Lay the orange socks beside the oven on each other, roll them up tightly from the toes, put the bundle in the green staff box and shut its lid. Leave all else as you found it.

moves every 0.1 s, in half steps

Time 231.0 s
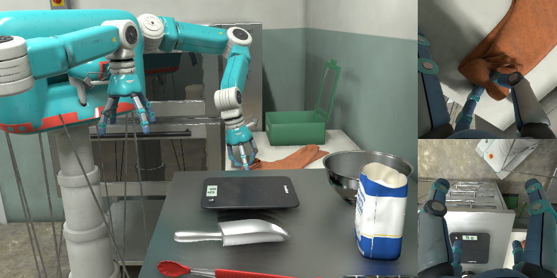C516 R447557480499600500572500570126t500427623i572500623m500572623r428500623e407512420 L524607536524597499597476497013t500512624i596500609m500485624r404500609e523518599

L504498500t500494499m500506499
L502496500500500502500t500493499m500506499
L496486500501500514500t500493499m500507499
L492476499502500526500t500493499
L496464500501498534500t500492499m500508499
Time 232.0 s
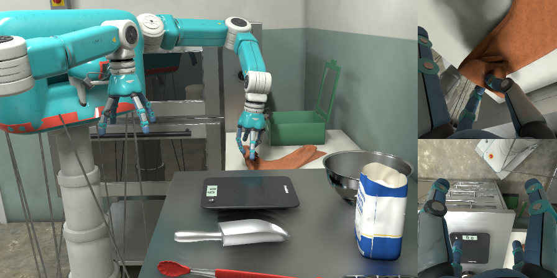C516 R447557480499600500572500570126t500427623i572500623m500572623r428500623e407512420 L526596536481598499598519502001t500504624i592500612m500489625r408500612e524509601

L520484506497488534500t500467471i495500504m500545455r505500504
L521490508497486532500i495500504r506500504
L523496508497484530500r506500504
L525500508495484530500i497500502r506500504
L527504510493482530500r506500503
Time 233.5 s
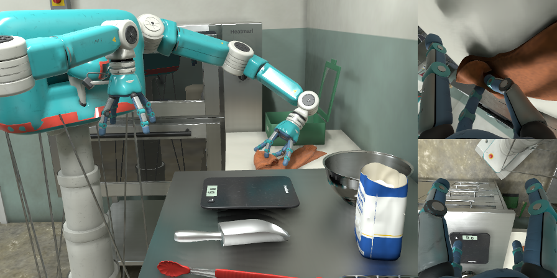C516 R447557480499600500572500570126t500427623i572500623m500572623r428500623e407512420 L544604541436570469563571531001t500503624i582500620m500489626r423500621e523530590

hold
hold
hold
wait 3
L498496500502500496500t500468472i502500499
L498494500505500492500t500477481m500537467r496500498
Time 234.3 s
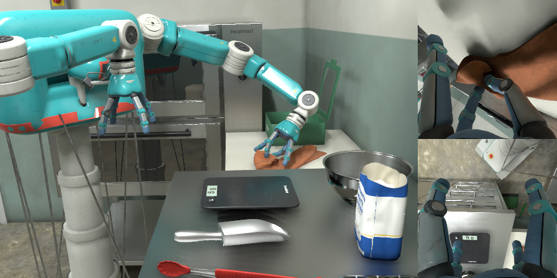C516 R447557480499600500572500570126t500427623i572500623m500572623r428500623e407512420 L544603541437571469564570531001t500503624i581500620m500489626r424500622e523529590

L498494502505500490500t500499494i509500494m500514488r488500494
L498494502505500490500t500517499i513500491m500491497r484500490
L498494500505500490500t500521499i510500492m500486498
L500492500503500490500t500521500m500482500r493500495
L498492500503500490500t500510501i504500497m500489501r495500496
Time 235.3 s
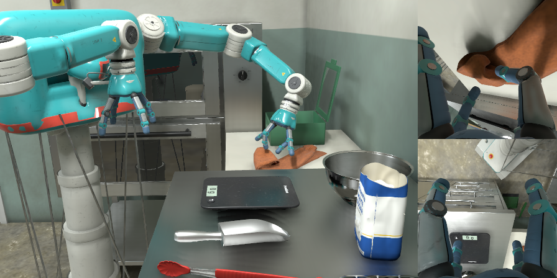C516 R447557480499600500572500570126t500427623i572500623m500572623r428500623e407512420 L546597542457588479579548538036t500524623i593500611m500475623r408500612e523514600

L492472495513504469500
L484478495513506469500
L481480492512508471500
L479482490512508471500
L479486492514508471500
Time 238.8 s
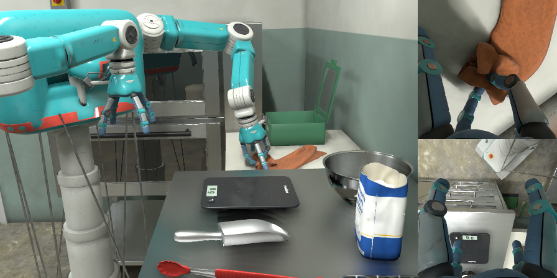C516 R447557480499600500572500570126t500427623i572500623m500572623r428500623e407512420 L534606537525597502596475509007t500509624i593500611m500488624r408500612e524514598

L431490490498506520500t500497499m500508499e502494496
L436486493498504524500m500509498
L466478499498498528500t500491495m500513493
L498470504497494532500t500478486i501500499m500528479r498500499
L518468505495490534500t500468475i498500501m500539462r501500501
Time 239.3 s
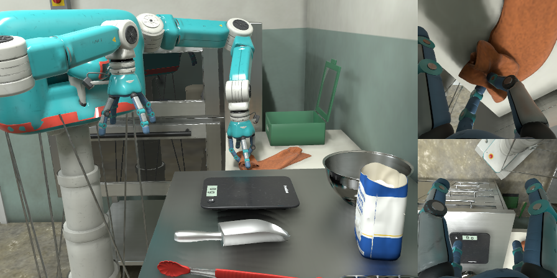C516 R447557480499600500572500570126t500427623i572500623m500572623r428500623e407512420 L522602536505600501600495508004t500508624i593500611m500491625r408500612e524510599

L526472506495486534500t500467472i496500503m500542456r504500503
L529478510495484532500i496500503r506500504
L531482511493484532500i497500502r506500504
L531488513491486531500t500469473r506500504
L529492512491486531500r506500504
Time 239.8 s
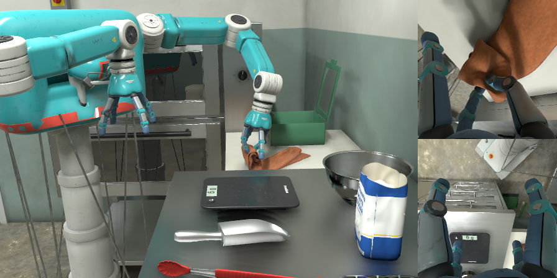C516 R447557480499600500572500570126t500427623i572500623m500572623r428500623e407512420 L529596538472596493593529521002t500505623i584500618m500490625r414500616e523507602

L527496512491484531500i501500499r506500503
L529500512491484531500r505500503
L529504512491484531500r504500502
L529506512489484531500i503500498r504500502
L531512515488482529500
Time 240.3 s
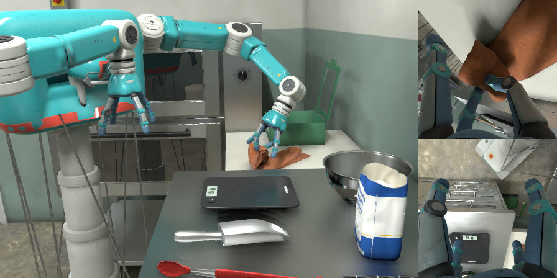C516 R447557480499600500572500570126t500427623i572500623m500572623r428500623e407512420 L537597541446582479576558530002t500504623i581500620m500489625r421500621e524515599

L533518515488482525500t500470474
L529522514492484519500r502500501
L523524512495486512500
L513514507
L504504502500496500500
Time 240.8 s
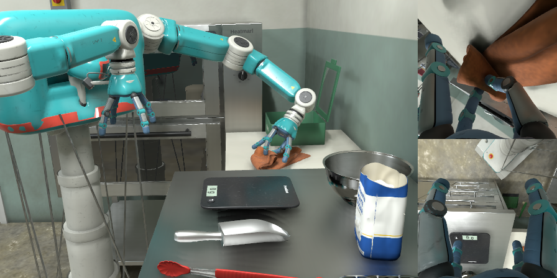C516 R447557480499600500572500570126t500427623i572500623m500572623r428500623e407512420 L544602543438570465562571534001t500504623i582500620m500489625r424500622e523525594

Lr501500500
hold
Lt500471475i504500498m500543456
L498496502502500496500t500481484m500534470r494500497
L498494502505500492500t500503496i508500494m500509490r488500494
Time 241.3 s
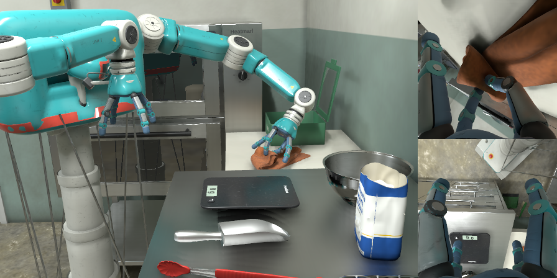C516 R447557480499600500572500570126t500427623i572500623m500572623r428500623e407512420 L544602543440572466563569535002t500504622i584500618m500489625r422500621e523525594

L500492502505500490500t500520500i512500491m500488497r484500491
L500492500505500492500t500522501m500484499r486500491
L498494500505500492500t500521502i507500494m500480501r491500493
L498494500505500490500t500509501m500490501r495500495
L498492500505500490500t500501500m500497500r497500497
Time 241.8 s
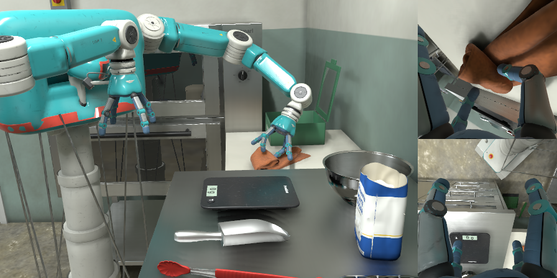C516 R447557480499600500572500570126t500427623i572500623m500572623r428500623e407512420 L544601543445578469568563538042t500529623i595500609m500473623r408500612e523520597

L500490502505500488500i501500499
L506476504509500483500r494500495
L509462507514500475500t500499500
L506458504516502471500r497500497
L498464500516504471500r498500498
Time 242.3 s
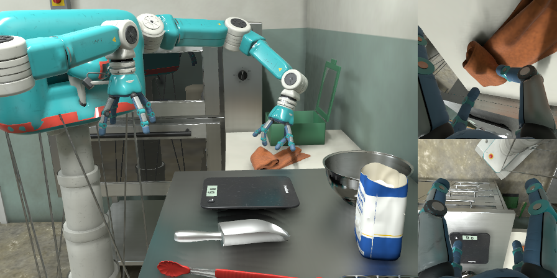C516 R447557481499600500572500570126t500427623i572500623m500572623r428500623e407512420 L546594545464591480580542544039t500526623i596500609m500474623r405500610e523510602

L490472495514506471500
L485478493514506471500r497500497
L481482492514506471500
L479484490514506471500
L479484490514508473500r498500498
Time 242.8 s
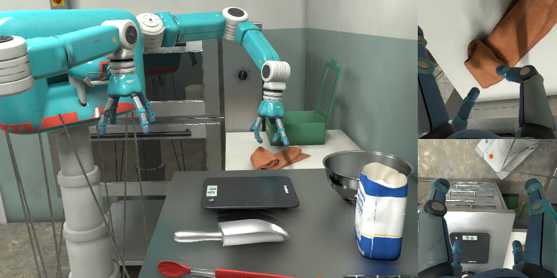C516 R447557480499600500572500570126t500427623i572500623m500572623r428500623e407512420 L542590543487599493589515543039t500526623i596500609m500474623r406500610e522501605

L481484490514508475500
L488490495509504483500
hold
hold
hold
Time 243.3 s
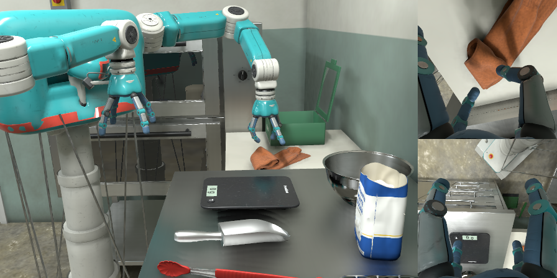C516 R447557481499600500572500570126t500427623i572500623m500572623r428500623e407512420 L541588542500600500591500540039t500526623i596500609m500474623r406500611e522500604

L486516497503510488500
L473532490508520475500e510514479
L467538485509526469500e514524475
L469538485509526469500
L471544490509522471500
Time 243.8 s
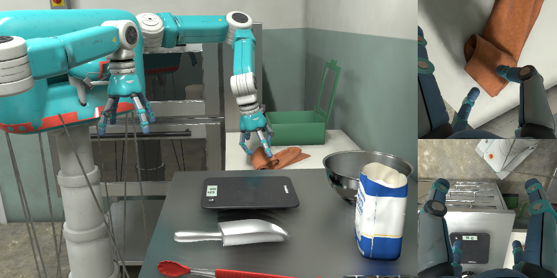C516 R447557480499600500572500570126t500427623i572500623m500572623r428500623e407512420 L534598539524597505595475521039t500526623i596500609m500474623r406500611e524505599

L477544490506520472500
L486540495504512482500
L496532500
L502518502
L500506502
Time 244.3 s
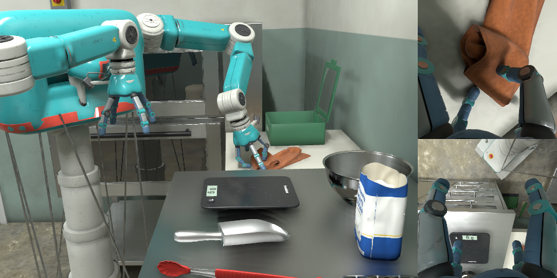C516 R447557481499600500572500570126t500427623i572500623m500572623r428500623e407512420 L533606538535594505593465514039t500526623i596500609m500474622r406500611e525515595

hold
Lm500500501
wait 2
L502498500t500496500m500504500
L504496502
L506496502t500496500m500505500
L506496501t500495500m500504500
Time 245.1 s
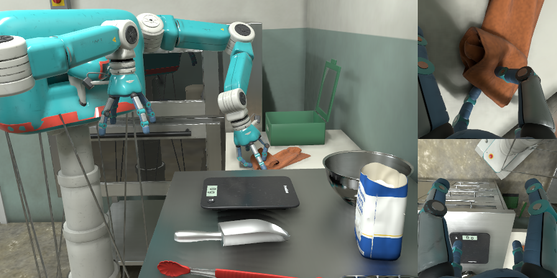C516 R447557480499600500572500570126t500427623i572500623m500572623r428500623e407512420 L533606538535594505593465514031t500523623i596500609m500478623r406500611e525514595

L504496500m500504500
L504496502t500496500m500505500
L504496502t500495500m500505500
L504496502t500495500m500505500
L506496501t500495500m500505500
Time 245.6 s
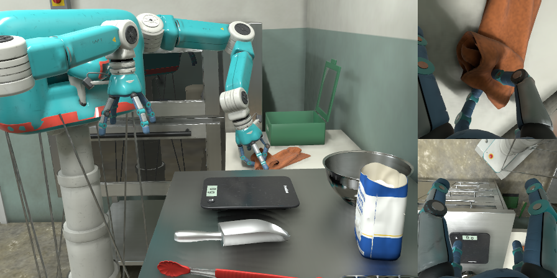C516 R447557480499600500572500570126t500427623i572500623m500572623r428500623e407512420 L535606538535594505593465514019t500516623i596500609m500484623r406500611e525514595

L506496501t500495500m500505500
L504496502t500495500m500506500
L498494502500502502500t500495500m500506500
L470492493499504514500t500494499m500507499
L443492485498504524500t500494499m500508499
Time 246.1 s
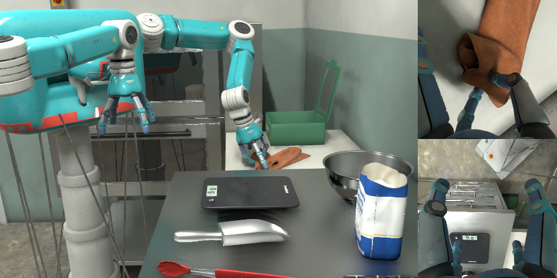C516 R447557481499600500572500570126t500427623i572500623m500572623r428500623e407512420 L533605538531595504594469513009t500511624i596500609m500489625r406500611e525513596

L435488484495502530500t500493499m500508498
L445484487495500534500t500498499m500510500
L474476498495496536500t500496498m500511499e499472508
L504468504493490536500t500483491i498500502m500525484r499500499
L521468510493486534500t500472481i495500504m500538465r502500501
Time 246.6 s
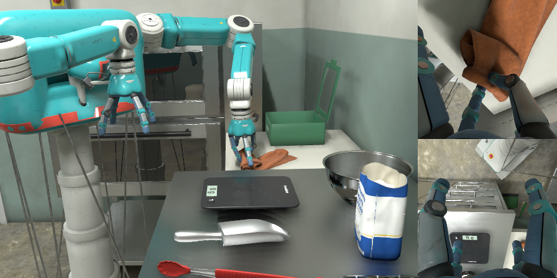C516 R447557480499600500572500570126t500427623i572500623m500572623r428500623e407512420 L523600536500600500599500516004t500510625i596500609m500492627r406500610e525507598

L525474512493484532500t500466472m500543450r504500504
L527480514491480531500i495500504r505500504
L529484516489480531500t500470474i495500504m500545451r504500503
L529488516489480531500i495500504r504500503
L529492518490480529500i494500504
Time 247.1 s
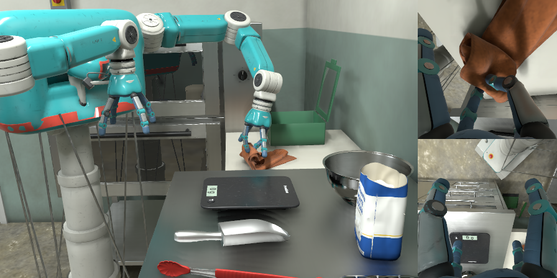C516 R447557480499600500572500570126t500427623i572500623m500572623r428500623e407512420 L529596538474596490591528530002t500505623i589500614m500490627r412500615e523505602

L529496516488480529500i494500504r503500502
L527500516486480529500i494500504
L527504516486480529500i494500503
L529506518486480527500r501500501
L529512518486478525500
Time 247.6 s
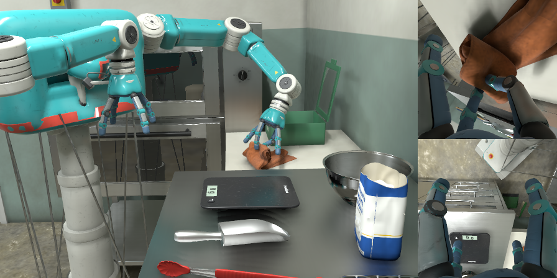C516 R447557480499600500572500570126t500427623i572500623m500572623r428500623e407512420 L537596543450582470571558541001t500505622i580500620m500490627r415500618e522511603

L530516521486476523500i496500502
L527520518489478517500
L523522516493480511500t500472476r499500499
L511514509496488506500r499500499
L504504504
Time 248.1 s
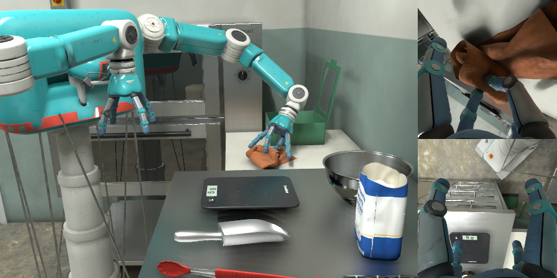C516 R447557480499600500572500570126t500427623i572500623m500572623r428500623e407512420 L544601546446570454553571546001t500504622i576500622m500490627r418500619e522520602

hold
hold
L498498500
hold
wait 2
L500496500504500496500t500477480i502500499m500541459
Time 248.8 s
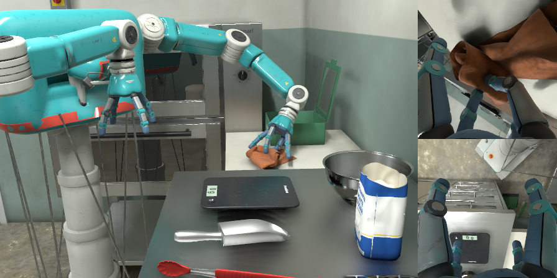C516 R447557480499600500572500570126t500427623i572500623m500572623r428500623e407512420 L544601546446570453553571546001t500505622i576500622m500490627r420500620e522520602

L500494500507500493500t500495493i511500494m500521481r491500494
L498494500507500493500t500516500i514500492m500492495r486500490
L498494502507500493500t500522502i517500488m500483497r488500491
L498494502507500493500t500524503i512500491m500480499r493500494
L498494500507500493500t500513502r496500496
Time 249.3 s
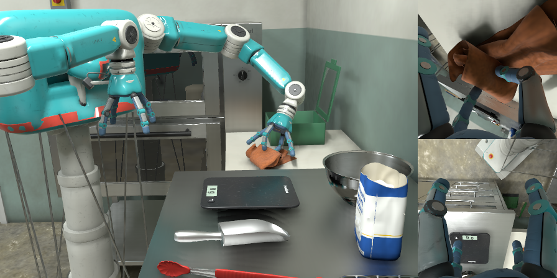C516 R447557481499600500572500570126t500427623i572500623m500572623r428500623e407512420 L544600546451577458558564550033t500524623i592500612m500478622r408500612e522516603

L500492500507500493500t500504500i504500497m500494500r495500496
L500490502507500491500t500499500m500499501r496500497
L504476504513500485500t500498500
L507460509520500480500
L504458504520502476500
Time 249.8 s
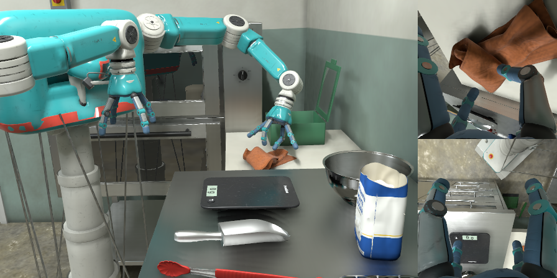C516 R447557481499600500572500570126t500427623i572500623m500572623r428500623e407512420 L545596547461586468566550556042t500528623i597500608m500472623r403500608e521508606

L496466500520504474500
L490472495520506474500
L487478491520508474500
L483482489520510476500
L483484487520510476500
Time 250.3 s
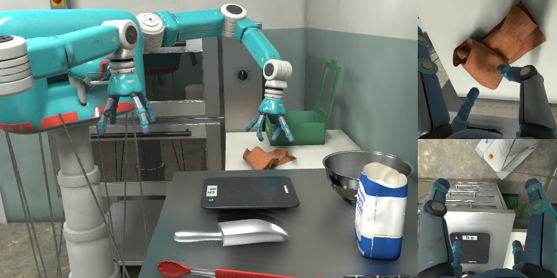C516 R447557480499600500572500570126t500427623i572500623m500572623r428500623e407512420 L543589546486598489579518558042t500527623i596500608m500472623r404500608e521498607

L481484486518510475500
L481486488518508475500
L489490493511504485500
hold
hold
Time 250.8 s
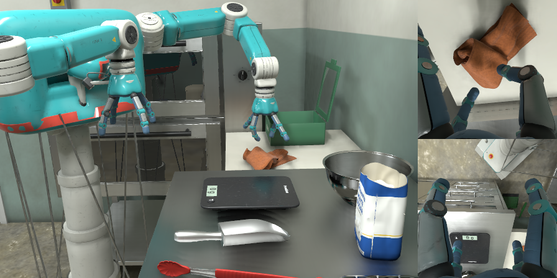C516 R447557480499600500572500570126t500427623i572500623m500572623r428500623e407512420 L540587544500600500583501555042t500527623i596500608m500472623r404500608e522497605

L489518489507506487500
L474536478516512473500
L468544469519514467500e523540446
L472544472519514467500e521546442
L476544476517512469500e517552439
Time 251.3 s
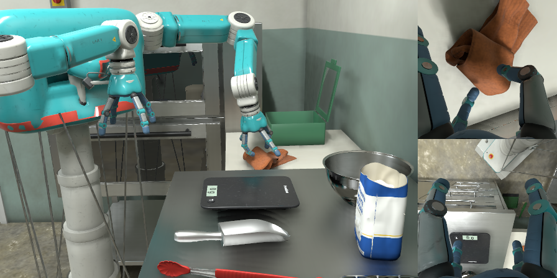C516 R447557480499600500572500569126t500427623i572500623m500572623r428500623e407511420 L535597538525596513585472544042t500527623i596500608m500472623r404500608e526506595

L480546480514510475500
L489542489507506485500
L498532498
L500518504
hold
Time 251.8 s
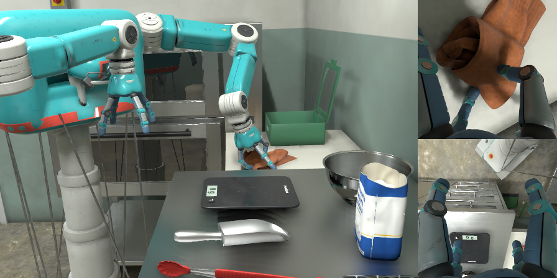C516 R447557481499600500572500570126t500427623i572500623m500572623r428500623e407512420 L533606536535592516583462540040t500527623i596500608m500474623r404500608e527515586

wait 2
Lm500497501
Lt500494500m500503501
L502498504
L504498504t500494500m500504501
L506496504t500494499m500505500
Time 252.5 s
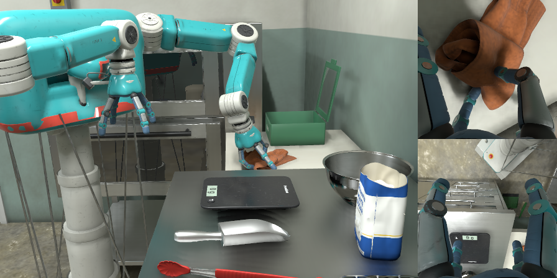C516 R447557480499600500572500570126t500427623i572500623m500572623r428500623e407512420 L534606536535592516583462540031t500522624i596500608m500477623r404500608e527515587

L506496504t500494500m500505500
L506496502t500494500m500506500
L504494502t500495500m500506500
L504494504t500494500m500506500
L504496504t500494499m500507499
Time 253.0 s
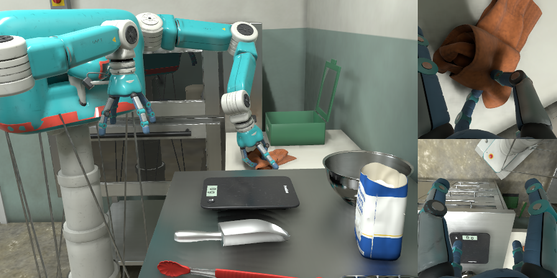C516 R447557480499600500572500570126t500427623i572500623m500572623r428500623e407512420 L535605537535592516583462540018t500515624i596500608m500483624r404500608e527514588

L506496504t500494499m500507499
L506494502t500493499m500508499
L504494502m500508499
L496494502500500502500t500493499m500509498
L470494493495504514500t500491495m500515492
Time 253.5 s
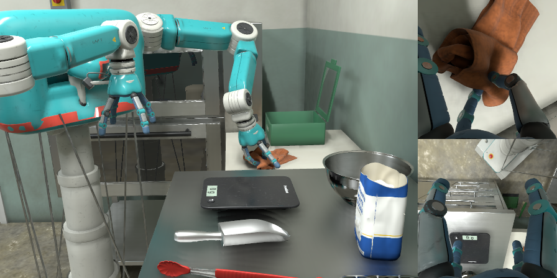C516 R447557480499600500572500570126t500427623i572500623m500572623r428500623e407512420 L536605537534593516584462540011t500510625i596500608m500486626r404500608e527513588

L445492485488508527500t500478486i497500502m500532478r503500502
L437488485485508531500t500469475i495500505m500543460r505500505
L447484487485506531500t500469474i495500504m500544457r505500504
L474476496485502533500i495500504r505500504
L501468506485496533500i495500504r505500504
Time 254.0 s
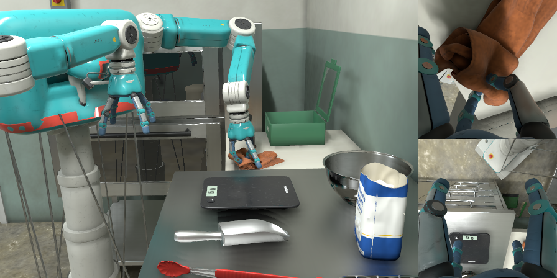C516 R447557480499600500572500570126t500427623i572500623m500572623r428500623e407512420 L523602534508600503592492538006t500506623i591500613m500487625r409500613e526509594

L517468513485492531500i495500504r505500504
L523472518485490531500i494500504r506500504
L526476520485488531500t500472476i494500504m500545456r505500504
L529480518486488529500i496500502
L528488520484488529500i496500502r503500502
